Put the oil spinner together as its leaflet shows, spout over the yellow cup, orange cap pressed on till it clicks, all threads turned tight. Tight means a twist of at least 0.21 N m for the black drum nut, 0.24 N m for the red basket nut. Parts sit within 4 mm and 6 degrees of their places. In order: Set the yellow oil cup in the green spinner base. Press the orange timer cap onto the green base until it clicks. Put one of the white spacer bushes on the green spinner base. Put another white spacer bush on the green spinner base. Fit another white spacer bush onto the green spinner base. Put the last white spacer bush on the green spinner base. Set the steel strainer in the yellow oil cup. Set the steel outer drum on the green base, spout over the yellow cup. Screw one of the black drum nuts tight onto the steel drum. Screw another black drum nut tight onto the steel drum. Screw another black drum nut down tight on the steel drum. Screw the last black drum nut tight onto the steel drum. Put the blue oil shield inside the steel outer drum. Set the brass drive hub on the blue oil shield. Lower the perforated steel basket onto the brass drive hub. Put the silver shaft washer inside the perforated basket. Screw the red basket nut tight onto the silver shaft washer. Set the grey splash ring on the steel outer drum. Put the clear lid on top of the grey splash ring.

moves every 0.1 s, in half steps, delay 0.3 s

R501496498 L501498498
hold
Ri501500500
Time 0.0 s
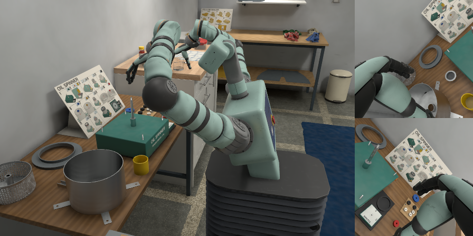C526 R500602604500600500403500526081t513490603i520589604m505590605e571589645 L467588511500600500597500474081t513510603i518411604m503410605e487571435

Rm501500500
Ri502500500m502500500 L504496499
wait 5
R504492499 L503492497
R506482498501500502500e502486499 L505482496501500502500e510480497
R507468496e506470498 L508468498e519462495
R509456495e507456496 L510456497e523450494
R507450496e503452495 L507450496e520448497
R503444497e503448495 L503444497e520446498
R500450500e505450495 L499452498e516452500
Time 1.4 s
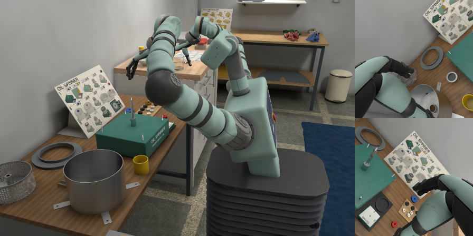C526 R500597604499600500403499526081t513490603i520589604m505590605e572586645 L468583510499600500597501474081t513510603i518411604m503410605e490567434

R499458498501500502500e505456496 L499460498501500502500e512458499
R499460498e505456496 L500458500e512456499
R502458499e507454496 L501458498e513454501
R503460497e507454496 L503460497e512456499
R503460497e503454495 L501460498e511458501
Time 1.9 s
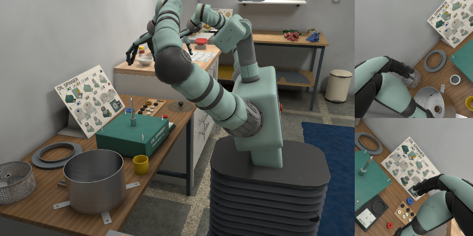C526 R501584604499600500403499526081t513490603i520589604m505590605e574572644 L468570510499600500597501474081t513510603i518411604m503410605e496552433

R499458498e501456496 L500460500e509458502
R500458500e501456496 L499460498e509458502
R500460500e503456495 L499460498e511458501
R501462498500500500500e501458496 L501462498500500500500e509460502
R501460498e499460496 L501462498e507460502
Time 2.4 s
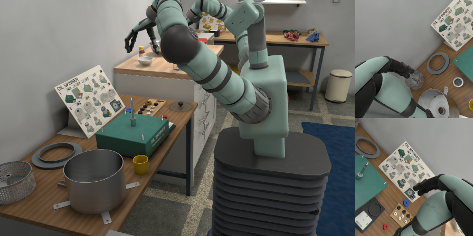C526 R501574604499600500403499526081t513490603i520589604m505590605e576560643 L468560510499600500596501474081t513510603i518411604m503410605e500539433

R499458498e499458496 L500460500e507458502
R499458498e499458496 L499458498e507456504
R500464500e499460498 L499462498501500498500e507458502
R500472500499500498500e501464498 L498472499e504464501
R499482498e498478499 L498484499500500500500e502478501
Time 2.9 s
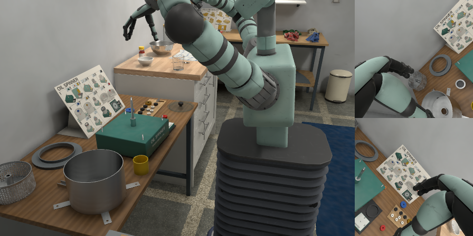C526 R500562604499600500403499526081t513490603i520589604m505590605e577548642 L468548510499600500597501474081t513510603i518411604m503410605e503527433

R499494498
hold
hold
hold
hold
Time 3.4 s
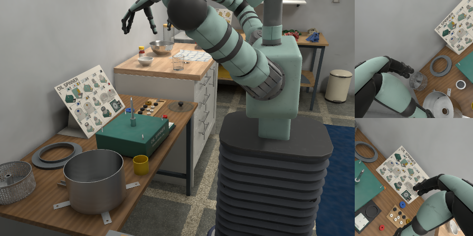C526 R500558604500600500403500526081t513490603i520589604m505590605e577541641 L467544510500600500597500474081t513510603i518411604m503410605e504519433

R497512482t500503501i500494501m500496500 L500510485
R488534464t500504501m500495500 L494528471
R477554446t500504501m500495500 L486546456500502500500
R472568435t500504501m501500500 L481560445500504500500
R470574429500494500500t500507501i500497500m500497500 L478566438500504500500
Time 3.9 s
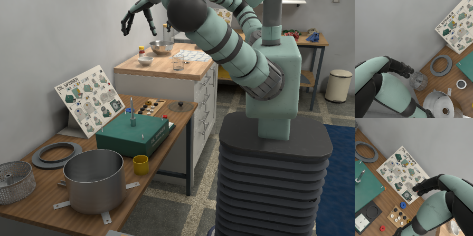C526 R499561602500600500403500526081t513491604i520585605m505587605e576541641 L466546509500600500597500474081t513510603i518411604m503410605e504520432

R472574429500488500500t500502500i500499500m500498500 L480566437500504500500
R473576433501478502500t500505501i500498501m500497500 L483566440500504500500
R473576433501470502500t500498499i500502500m500499500 L484566442500504500500
R473576433498466501500 L483568440500504500500
R473576433498464501500 L481566441500504500500
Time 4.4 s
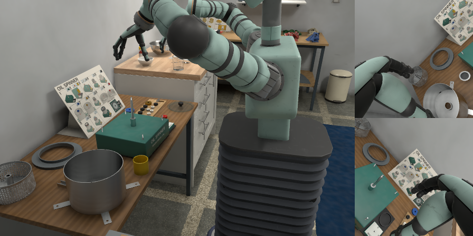C526 R490581584501600500402501520072t513498605i520581605m506583605e561545639 L460564494500600500596500470081t513510603i518411604m503410605e505532417

R471576433501464502500 L482564443
R471578433499464502500 L482562445500502500500
R471578433499464502500 L488548458500504500500
R470578436499466502500 L494532471
R470576436498466501500 L498514486
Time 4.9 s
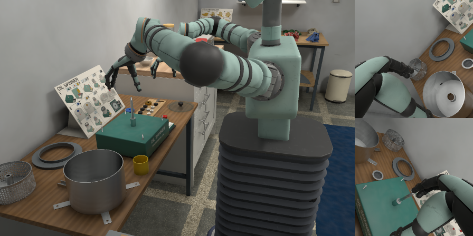C526 R482603565500600501401500487074t513496604i520583605m506582605e543559634 L455584477500600500594500467081t513510603i518411604m503410605e511543404

R470576436500464500500
R468578438501464502500
R468578438499466502500
R470578436499466502500
R470578436499464502500
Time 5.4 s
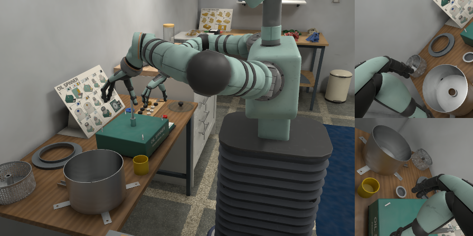C526 R473625547501600501411501455074t513496604i520583605m506582605e530578624 L453590472500600500594500466081t513510603i518411604m503410605e514546400

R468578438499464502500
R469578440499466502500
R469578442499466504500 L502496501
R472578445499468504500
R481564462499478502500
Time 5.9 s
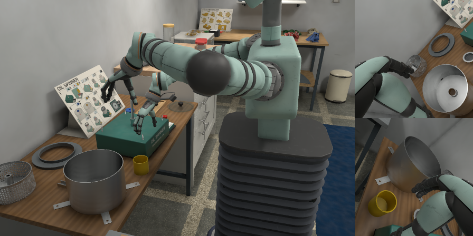C526 R464648528501600500431501428074t513496604i520583605m506582605e522594607 L453590472500600500594500466081t513510603i518411604m503410605e514546400

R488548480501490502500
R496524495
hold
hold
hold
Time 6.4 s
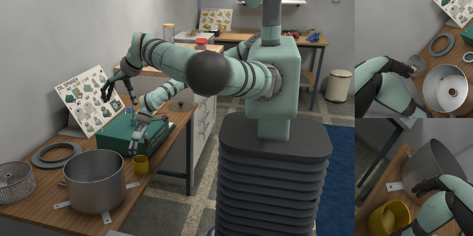C526 R458666517500600500447500415074t513496604i520583605m506582605e519605589 L453590472500600500594500466081t513510603i518411604m503410605e514546400

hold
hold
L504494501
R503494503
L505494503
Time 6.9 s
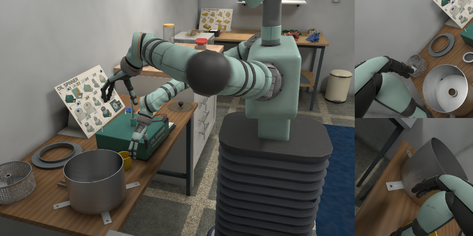C526 R458666517500600500447500415074t513496604i520583605m506582605e519606588 L453590472500600500594500466081t513510603i518411604m503410605e514546400

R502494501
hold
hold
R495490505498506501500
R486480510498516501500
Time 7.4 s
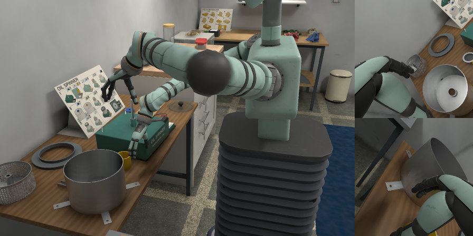C526 R458666517500600500447500415074t513496604i520583605m506582605e519605589 L453590472500600500594500466081t513510603i518411604m503410605e514546400

R480472516500524500500
R472466518500530500500
R468464519500532500500
R466464520500534500500
R462474519500534500500
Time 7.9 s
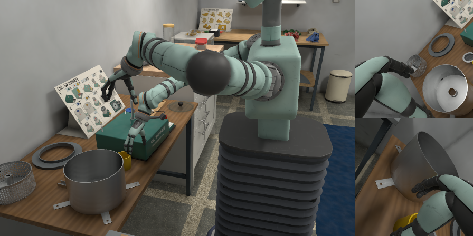C526 R454662520500600500436500424074t513496604i520583605m506582605e518603590 L453590472500600500594500466081t513510603i518411604m503410605e514546400

R457484516501534502500
R458500514501534502500
R464518512500534500500
R479532508501532502500
R495540504501530502500
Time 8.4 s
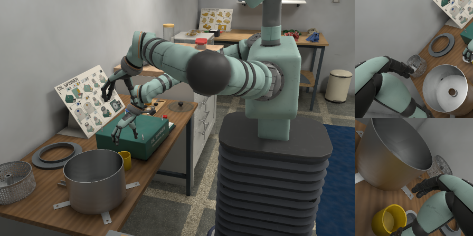C526 R444656524500600500416500446074t513496604i520583605m506582605e516598587 L453590472500600500594500466081t513510603i518411604m503410605e514546400

R501538502501526502500
R504528501501520502500
R504512501
hold
R502498501500500500500
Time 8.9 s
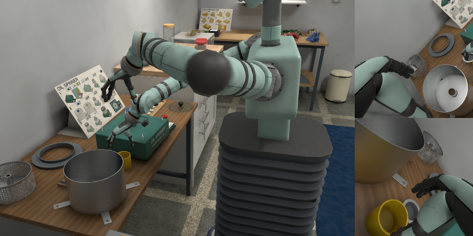C526 R438666526500600499403500474074t513496604i520583605m506582605e516602578 L453590472500600500594500466081t513510603i518411604m503410605e514546400

hold
hold
R504514501
R504530501500502500500
R504532501
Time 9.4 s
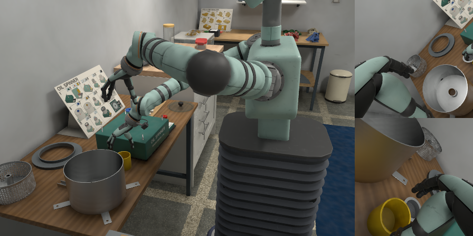C526 R438667526500600499403500477074t513496604i520583605m506582605e516603577 L453590472500600500594500466081t513510603i518411604m503410605e514546400

R504528501t500504500i500498500m500497500
R503526503t500507500i500495500m500495500
R502524501m500495500
R504512501t500506500i500496500m500495500
R504500501t500506500i500496500m500495500
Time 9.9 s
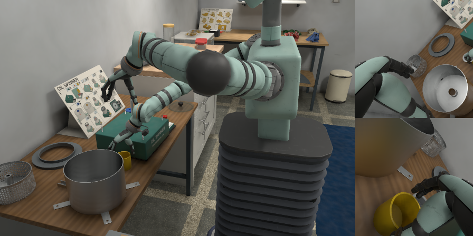C526 R438675526500600499403500478070t513498604i520581605m506581605e518606573 L453590472500600500594500466081t513510603i518411604m503410605e514546400

Rt500506500i500496500m500495500
Rt500501500i500496500m500501500
Rt500505500i500499500m500499500
Rt500509500i500498500m500496499
Rt500512500i500497500m500494499
Ri500496500
R505496503t500511500i500495500m500494500
hold
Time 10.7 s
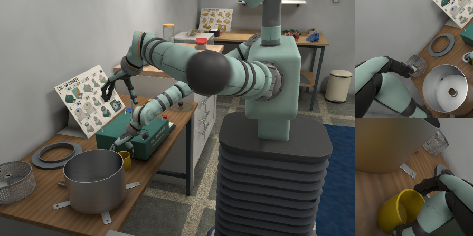C526 R438678526500600499403500478059t513504604i520576605m505576605e518608570 L453590472500600500594500466081t513510603i518411604m503410605e514546400

hold
R504496501
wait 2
R504470501e493484510
R504442501e488472530
R505418505
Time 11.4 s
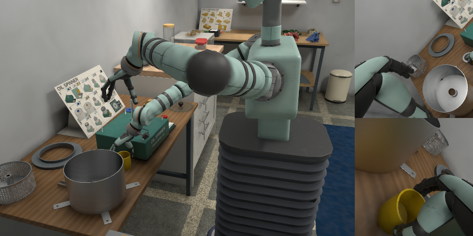C526 R438678526500600500403500478057t513505604i520575605m505576605e518608571 L453590472500600500594500466081t513510603i518411604m503410605e514546400

R509400510
R517394522500496500500
R525400537501490498500
R537416556501486498500e508458587
R547434572499482498500e521464598
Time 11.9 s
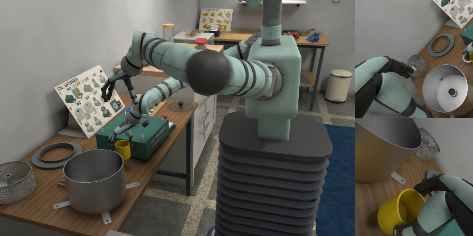C526 R439662527499600500403499478057t513505604i520575605m506576605e516601581 L453590472500600500594500466081t513510603i518411604m503410605e514546400

R555460584499482498500e537480602
R559484592499482498500e548490597
R559502593499482498500
R556510595499482498500
R552512598499482498500
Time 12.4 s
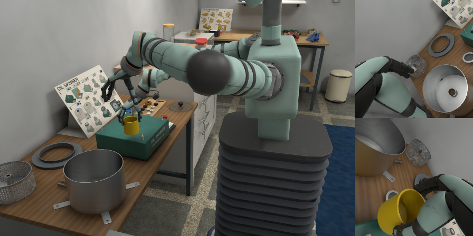C526 R449642543499600500406499465057t513505604i520575605m506576605e521591607 L453590472500600500594500466081t513510603i518411604m503410605e515546400

R544508600499482498500t502511500i499495501
R527500605499480498500
R512492609499480498500
R502490610499482498500
R495494609502484499500
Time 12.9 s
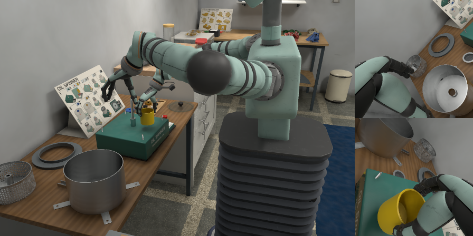C526 R463644569499600500414499450057t513505604i520576605m506576605e538590629 L453590472500600500594500466081t513510603i518411604m503410605e515546400

R493500608502484499500
R494514604500484500500t499511500
R494534597500488500500
R495554587
R496576561
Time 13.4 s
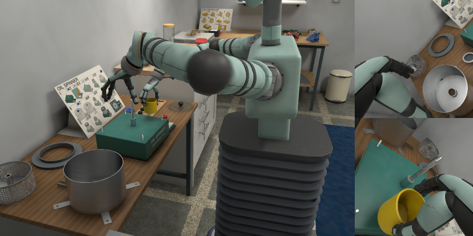C526 R463644599500600500424500435057t514506605i520576606m505576605e548588637 L453590472500600500594500466081t513510603i518411604m503410605e515546400

R498588538
R501576518
R502556506
R502528499
R503506497
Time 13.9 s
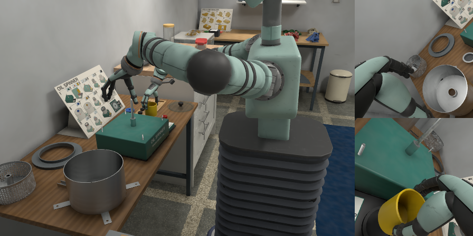C526 R461661619501600499427500431057t513505605i520576606m505576605e547599632 L453590472500600500594500466081t513510603i518411604m503410605e515546400

hold
hold
hold
hold
R499496498
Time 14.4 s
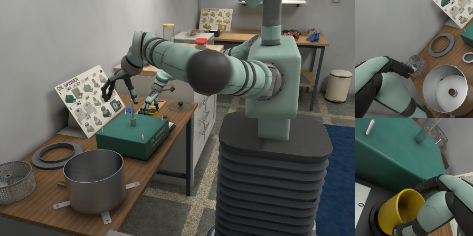C526 R462669620500600500427500431057t513505605i520576606m505576605e546603629 L453590472500600500594500466081t513510603i518411604m503410605e515546400

hold
hold
R501496498
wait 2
R502500499
R502504499499500498500
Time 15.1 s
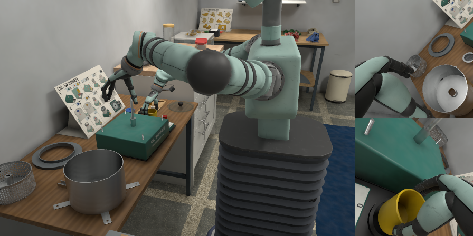C526 R461669620500600500427500431057t513505605i520576606m505576605e545603629 L453590472500600500594500466081t513510603i518411604m503410605e515546400

R504506499
R504508499
R502508499
R502506499
R502506499
R502508499
